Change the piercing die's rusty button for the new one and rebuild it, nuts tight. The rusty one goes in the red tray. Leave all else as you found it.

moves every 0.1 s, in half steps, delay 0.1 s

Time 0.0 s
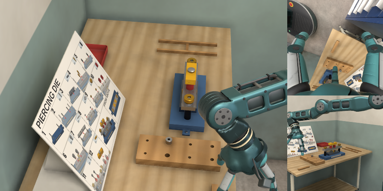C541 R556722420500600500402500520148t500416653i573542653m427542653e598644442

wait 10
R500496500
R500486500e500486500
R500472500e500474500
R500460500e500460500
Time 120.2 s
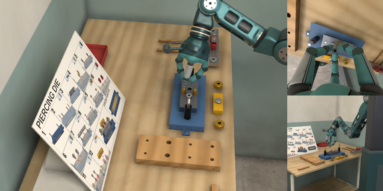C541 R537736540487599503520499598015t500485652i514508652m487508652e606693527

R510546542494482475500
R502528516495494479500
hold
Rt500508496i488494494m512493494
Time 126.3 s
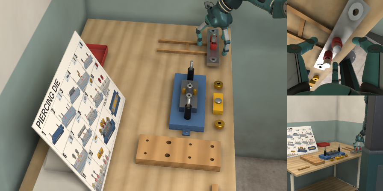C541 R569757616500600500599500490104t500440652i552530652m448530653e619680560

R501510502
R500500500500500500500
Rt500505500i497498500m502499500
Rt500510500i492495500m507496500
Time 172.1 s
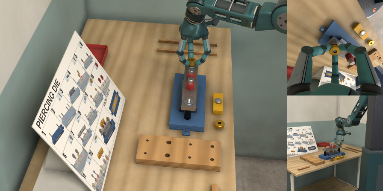C541 R541736563497598483484482403025t500478651i517510650m482510651e600668528

R503498498499624498500
R503498498500624500500
R502498496499626498500
R502498496499626498500
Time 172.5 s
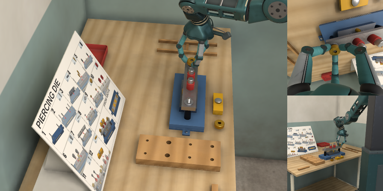C541 R541736563484598492414482452025t500478651i517510650m482510651e593660532

R502498496499624498500
R502498496498624501500
R502498496498624501500
R500498497498624501500
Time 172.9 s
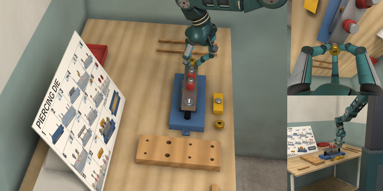C541 R541736563483598507409482536025t500479651i517510650m482510651e590654537

R500498497498624501500
R500498497498624501500
R499498498498624501500
R499498498498626501500t500524487m532481476
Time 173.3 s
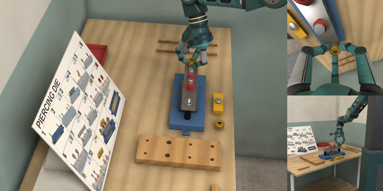C541 R541736563495598517471483594025t500479651i518510651m482510651e593657538

R499498498501626502500
R499498498501626502500
R500498500501624502500
R500498500501626502500
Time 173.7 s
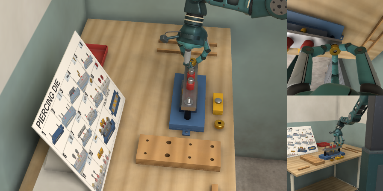C541 R541737563512598512563483575025t500479651i518510651m482510651e600665536

R500498500501626502500t500519491i476486485m525485484
R500498500504626502500t500507497i491495496m509494496
R500496500504610502500t500499500i500500501m499500500
R502496499504526502500t500499500i501500500
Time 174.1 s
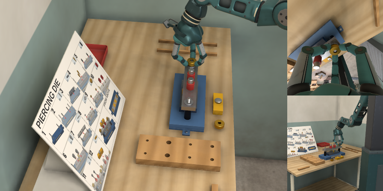C541 R541736563518598500598482508029t500477651i520512652m481511652e605671531

R502496499501436502500t500499499i501500499m498501499
R501496502503386500500t500499500i500500499m498501500
R500496503501376502500t500495500i504502499m493504500
R501498502501374502500t500493501i506503500m493504501
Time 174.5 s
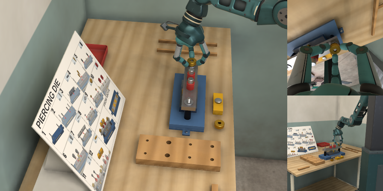C541 R541736563512598513564482575037t500473651i523513651m477513651e602668534

R502500499500374500500t500500501i500500501m501500501
R502502499500376500500t500509501i493496501m507496501
R500502497500392500500t500510501m509495501
R499502498500474500500t500503499i496498498m505497498
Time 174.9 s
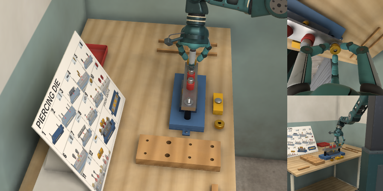C541 R541736563499598518497482598029t500477653i521512653m481511653e596661537

R497502500499564498500t500510494i484491491m515491491
R498500501499616498500t500520489i473485483m527485482
R498498501498626501500t500519490i475486485m525486484
R498498501501626502500t500522489i472484482m527484482
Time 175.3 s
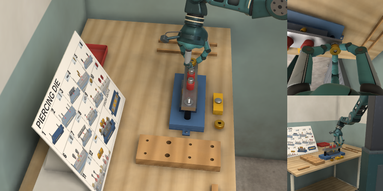C541 R541737563510598514555482582026t500478651i519511651m482510651e600665535

R498498501501626502500t500524487i469482479m530483478
R500498500501626502500t500525485i468482477m532482476
R501498502501620502500t500524486
R498498504501580502500i467481476m530483478
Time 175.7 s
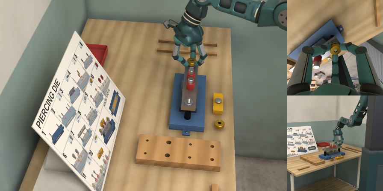C541 R541736562517598501598483512025t500480650i521512652m485509650e605671531

hold
R501498504503508500500t500524487i465480474
hold
hold
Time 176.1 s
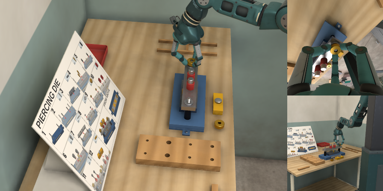C541 R541736563517599499599483498025t500480650i520512652m484509651e606672530

Rt500518491i472484482m523487485
Rt500506497i490494495m508495496
Rt500499500i500500501m499500500
Rt500499500i501501500
Rt500499500i501501500m499500500
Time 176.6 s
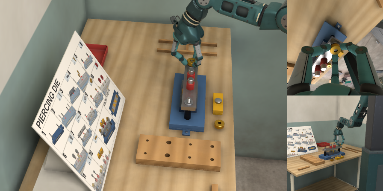C541 R541736563517599499599483497029t500477651i521512653m482510651e606672530

Rt500499499i502501499m499500499
Rt500494500i505503500m495503500
Rt500491501m492505500
Rt500493502m492505501
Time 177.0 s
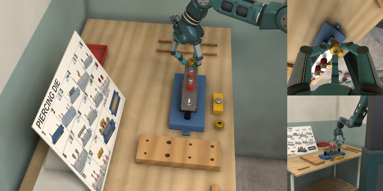C541 R541736563517599500598483497037t500473651i524514652m479512651e606672530

Rt500497501i502501500m495503501
R500496497t500501501i500500501m499500501
R500474497503500505500t500502500i495497499m504498499
R502454496507500513500t500501500i499500500m501499500
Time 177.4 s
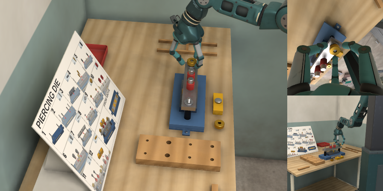C541 R541735563517599500599483497046t500469652i527515653m473516652e606672530

R508458487514498530500
R516474474521498544500
R525486453527498555500
R531488436526494557500
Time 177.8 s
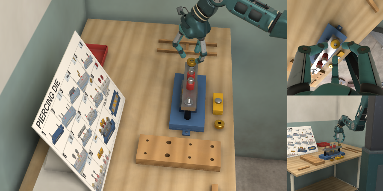C541 R542728560493599512600507497043t500470652i526515652m474515652e624684519

R535494428523478550500
R533498432523460535500
R525504445529438516500
R517506458537420503500
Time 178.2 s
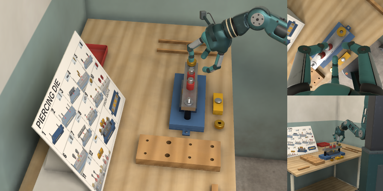C541 R548726546460589523591536520044t500470652i526515652m474515652e646690507

R512508465544410496500
R511506467547406493500
R513506466550406491500
R512506469552406490500
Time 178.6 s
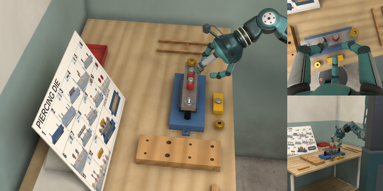C541 R551727538447582521552512584044t500470652i526515652m474515652e647690507

R513510471553408489500
R512510472552408487500
R510510473555410488500
R509510474555410488500
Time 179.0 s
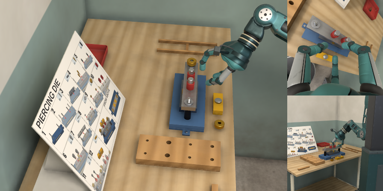C541 R553729533441579516498478598044t500470652i526515652m474515652e643689509

R509510474558412488500
R510510476559412490500
R510510476559412490500
R510512476557414491500
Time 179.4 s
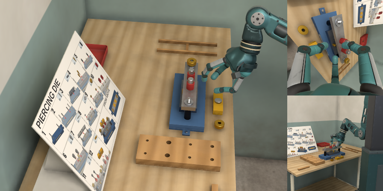C541 R555731527438578511442446560044t500470652i526515652m474515652e640689508

R508512477559414493500
R510514476560414494500
R508514477560412491500
R509514479559412490500
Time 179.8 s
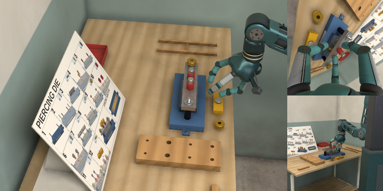C541 R557734522437578505422438490044t500470652i526515652m474515652e643690505

R508516480557412487500
R508518480554410486500
R506520481551408486500
R507522483547408483500
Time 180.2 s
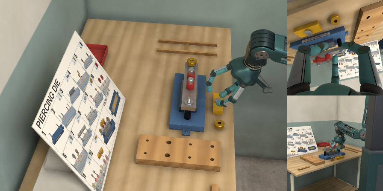C541 R558737518444583498447462424044t500470652i526515652m474515652e647690504

R506522484542406480500
R506526484539406475500
R504530485530404469500
R501536484521406460500
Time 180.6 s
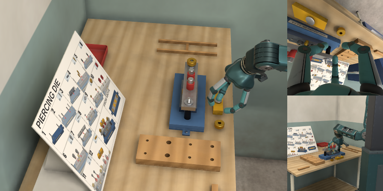C541 R560743514462592491506493400044t500470652i526515652m474515652e648690504

R497542490507428448500
R495546493499456440500
R496530498495480455500
R499510498498492480500
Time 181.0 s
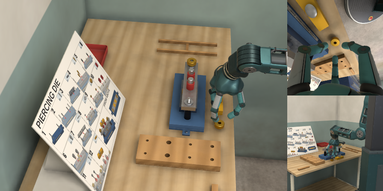C541 R561752512504599485546485412044t500470652i526515652m474515652e631687504

hold
hold
hold
hold
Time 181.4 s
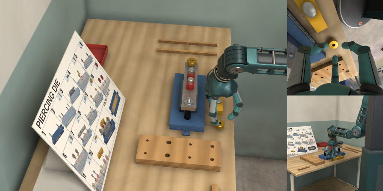C541 R561752512508598485547483413044t500470652i526515652m474515652e630687504

R497502502
R497504502
hold
hold
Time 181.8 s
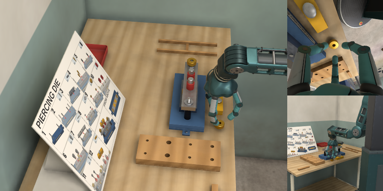C541 R560752512508599485547483413044t500470652i526515652m474515652e630687504

hold
R500526500
R500548500t500502500i498499500m502499500
R500540500t500508500i493496500m507496500
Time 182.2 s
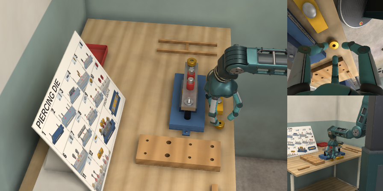C541 R561757512509598485547483413043t500470652i526515652m474515652e629687504

R500514500t500511500i490494500m510494500
Rt500501500i498499499m502499499
Rt500505497i492495496m508495496
Rt500511495i485491492m515492492
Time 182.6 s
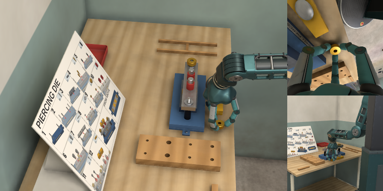C541 R561759512508599485547483413031t500476652i520512652m480512652e629687504

Rt500516493i481489490m519489490
Rt500514494
hold
hold
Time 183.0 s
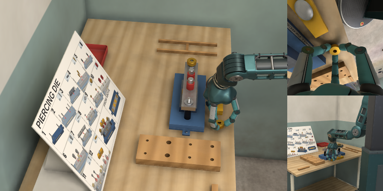C541 R561759512508599485547483413026t500478651i518510651m482511651e629687504

R500494500
R500486500
R500478500
R500474500
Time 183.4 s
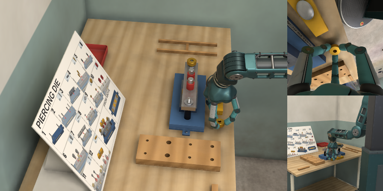C541 R561756512508599485547483413026t500478651i518510651m482511651e629687504

R500480500
hold
hold
hold
R500494500
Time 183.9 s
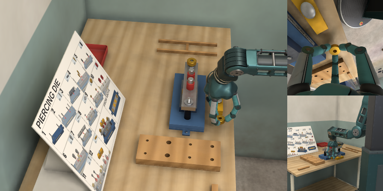C541 R561754512508599485546483413026t500478651i518510651m482511651e630687504

R500480500e501482502
R500464500e501464502
R500456500e500454500
R501460502e500456500
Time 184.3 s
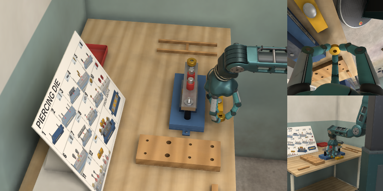C541 R561749512508599485546483413026t500478651i518510651m482511651e630681504

R501472502e500468500
R500488500
hold
hold
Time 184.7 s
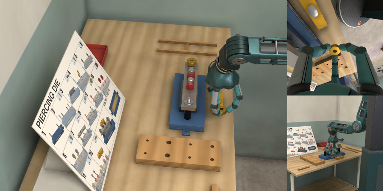C541 R561744512508599485547483413026t500478651i518510651m482511651e630677504

hold
R485460503501490502500
R466422504502478503500
R429414511503460505500
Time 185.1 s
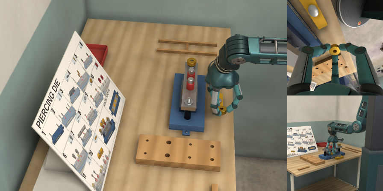C541 R559739512508599486551484415026t500478651i518510651m482511651e628677504

R402438514505444504500
R393472515507440503500
R406498513506448501500
R445506510504468502500
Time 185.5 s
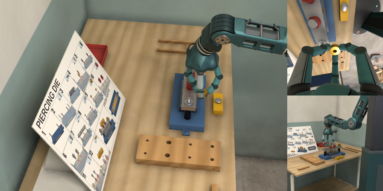C541 R540729515510599493578488439026t500478651i518510651m482511651e612670506

R481502504
hold
hold
hold
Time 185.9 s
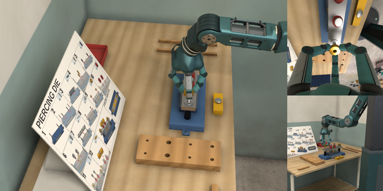C541 R535730516510599495584489447026t500478651i518510651m482511651e610669506

hold
R500512500
R502522499501500502500
R504524499
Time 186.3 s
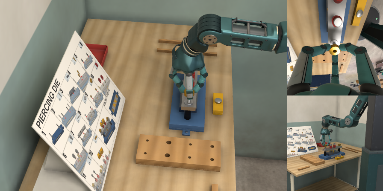C541 R535732516510599495584489447026t500478651i518510651m482511651e611670506

R502520499501500502500
R500512500
hold
hold
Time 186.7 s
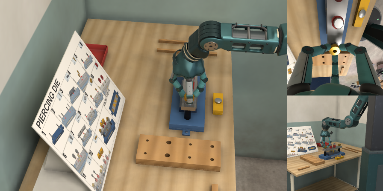C541 R536735516509600496584490447026t500478651i518510651m482511651e611670506

R500502500499550498500
R500504500496600498500m517489491
R500504500495624496500m517489491
R502502499495626496500m517489491
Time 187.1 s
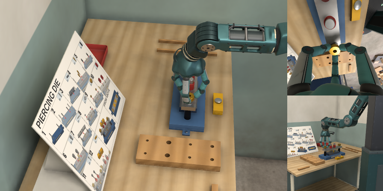C541 R535735516506599490553488416026t500478651i518510651m482511651e605666505

R502502499494626499500m517489491
R502504499496626501500m517489491
R502504499494626502500m517489491
R502502499494626502500m517489491
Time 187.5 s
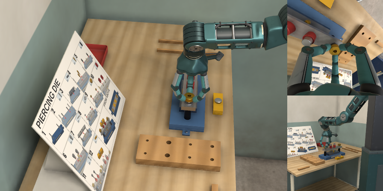C541 R536735516492599486457484411026t500478651i518510651m482511651e596660506

R502502499496624501500m517488490
R500502497497626500500m518488490
R500502497497626500500m518488490
R500502497497626500500m518488490
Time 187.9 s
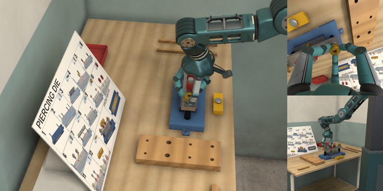C541 R536735516483598495407482467026t500478651i518510651m481511651e592656509

R498502497497624500500m518488490
R498504497497626500500m518488490
R498502497498626501500m518488490
R499502498497624502500m518488490
